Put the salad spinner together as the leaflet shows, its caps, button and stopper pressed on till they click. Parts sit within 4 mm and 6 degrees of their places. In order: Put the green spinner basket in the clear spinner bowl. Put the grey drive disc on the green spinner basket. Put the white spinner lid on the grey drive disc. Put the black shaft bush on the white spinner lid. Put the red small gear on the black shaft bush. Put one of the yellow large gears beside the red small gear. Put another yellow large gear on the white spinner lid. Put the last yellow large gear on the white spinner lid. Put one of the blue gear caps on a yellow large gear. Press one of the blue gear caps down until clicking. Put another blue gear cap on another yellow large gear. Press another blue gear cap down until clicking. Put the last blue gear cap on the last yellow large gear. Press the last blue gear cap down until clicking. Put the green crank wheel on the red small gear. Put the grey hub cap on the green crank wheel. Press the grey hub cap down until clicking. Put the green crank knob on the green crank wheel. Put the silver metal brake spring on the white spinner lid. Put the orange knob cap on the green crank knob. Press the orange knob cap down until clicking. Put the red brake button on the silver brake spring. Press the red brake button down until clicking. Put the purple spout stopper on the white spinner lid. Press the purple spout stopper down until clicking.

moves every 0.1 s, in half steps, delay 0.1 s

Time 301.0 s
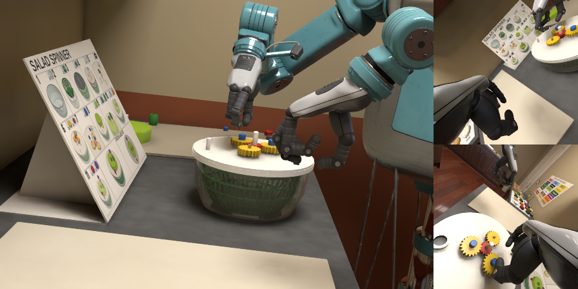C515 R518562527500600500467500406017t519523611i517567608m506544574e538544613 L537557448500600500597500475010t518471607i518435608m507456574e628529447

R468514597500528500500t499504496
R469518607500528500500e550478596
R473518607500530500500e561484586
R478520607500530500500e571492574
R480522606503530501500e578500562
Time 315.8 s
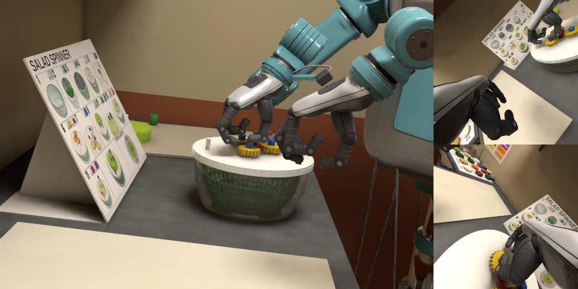C515 R519568513499600499408499462009t517531603i517565608m506543574e538549591 L537557449499600500597500475010t518471607i518435608m507456574e628529447

R494458501t502493508e482482487
R496438504
R487442527498502501500t499502498
R467462559500504500500t498504495
R451482585
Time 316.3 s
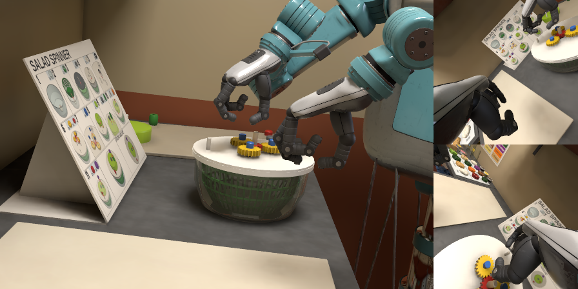C515 R516557517500600500407499463015t519525610i517565608m506543574e534545589 L537557448500600500597500475010t518471607i518435608m507456574e628529447

R448494593500504500500t499502497
R448498593500504500500
R450502592500504500500
R448504593e512460604
R448504593500504500500e517454601
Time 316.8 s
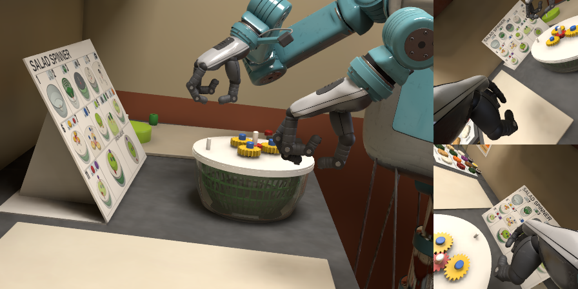C515 R502555541500600500406500466012t517528606i517565608m506543574e534539613 L537557448500600500597500475010t518471607i518435608m507456574e628529447

R447506591
R447506591501504502500
R448508593503504501500
R448508593502504499500
R447510591500504500500
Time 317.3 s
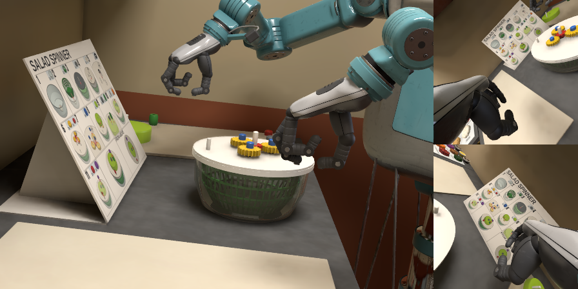C515 R489557565500600500405500469012t517528606i517565608m506543574e540527636 L537557449500600500597500475010t518471607i518435608m507456574e628529447

R447512591500504500500
R448512593501506502500
R448514593
R448516593501504502500
R448516593500504500500
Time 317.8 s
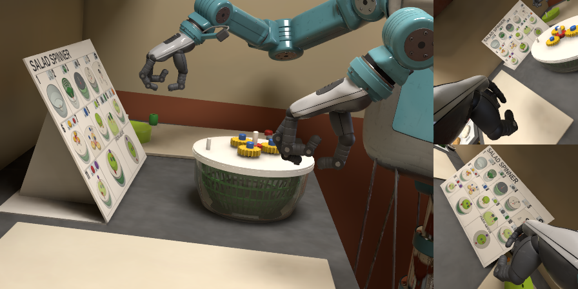C515 R475560589500600500404500472012t517528606i517565608m506543574e550527645 L537557449500600500597500475010t518471607i518435608m507456574e628529447

R449518590502504499500
R449520590502504499500
R450526588501504502500
R450530588501504502500
R454536581501504502500
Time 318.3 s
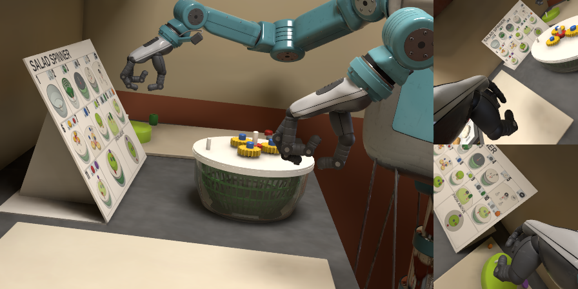C515 R462566612500600500403500475012t517528606i517565608m506543574e551528646 L537557449500600500597500475010t518471607i518435608m507456574e628529447

R460542572501504502500
R471546553
R482542531502504499500
R491530513
R497514504
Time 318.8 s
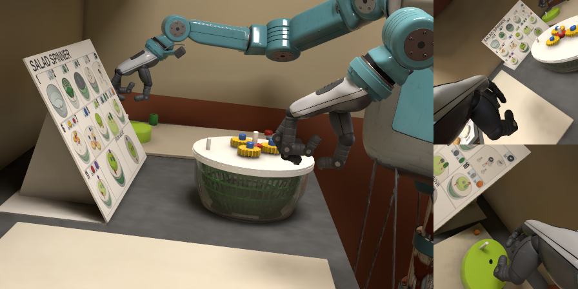C515 R454576627500600500402500478012t517528606i517565608m506543574e548528644 L537557449500600500597500475010t518471607i518435608m507456574e628529447

hold
hold
Ri500501500
Rt500496505i499508504m500501505
Rt500478515i498529509m499512524
Rt500455512i501549504m497546540
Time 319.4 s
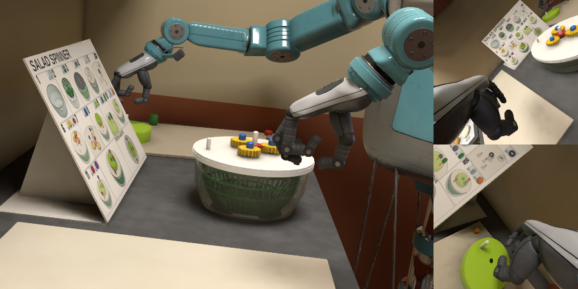C515 R453577627500600500402500478016t517526609i517570610m506544577e548528643 L537557449500600500597500475010t518471607i518435608m507456574e628529447

Rt498446498i504550496m498577530
Rt495458487i503535490m499575508
Rt497477487i504517493m500546493
Rt500492493
Rt501497496
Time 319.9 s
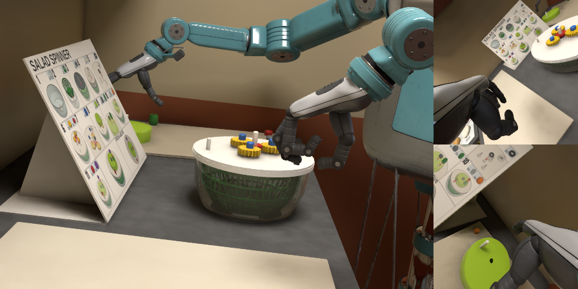C515 R454577627500600500402500478096t514467610i520628608m504626610e548528643 L537557449500600500597500475010t518471607i518435608m507456574e628529447

R500504500t501501500i500498502m500499502
R501516502t500504503i500498502m500499501
R501530502t500502502i500498502m500498502
R500548500t500503502i500497502m500498501
R500556500t500499500i500499501m500499501
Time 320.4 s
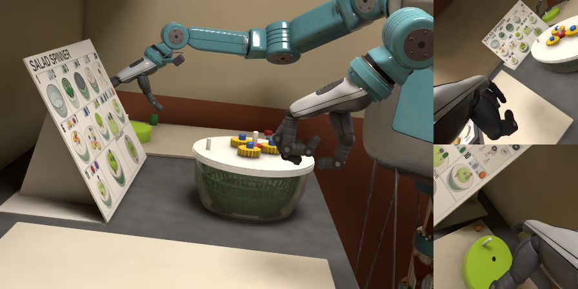C515 R454581627500600500402500478096t515467609i521627609m504628610e548529642 L537557449500600500597500475010t518471607i518435608m507456574e628529447

R502550499
R502536499t500499499i500501499
R500524500499500503500
R501516502
R500508500
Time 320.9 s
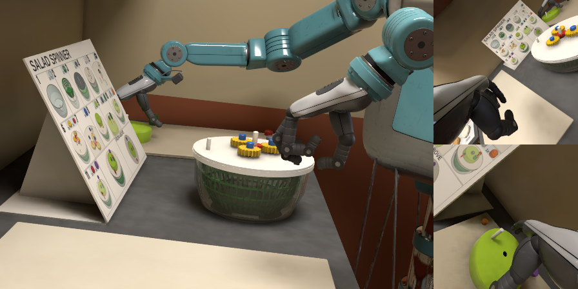C515 R454592627499600500402499478096t515466609i521627609m504627611e548534639 L537557449500600500597500475010t518471607i518435608m507456574e628529447

hold
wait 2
Rt500505505i500495505m500494505
Rt500510508i500489509m500489509
Rt500511508i500488509m500488509
Rt500509505i500486509m500487508
